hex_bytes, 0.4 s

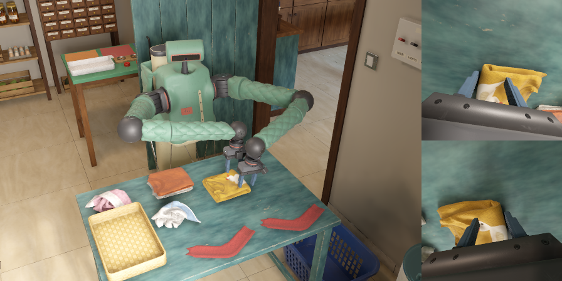R 102 1233 1672, -8 99 -13, 90 13 42, 56. L 158 1235 1559, -16 99 0, -89 -14 -43, 57. Base. Camera 1282, 0 54 84, 100 1 0

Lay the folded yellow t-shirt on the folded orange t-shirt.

8158168F78008008007CB80B7ED8E98008008007B4800800800
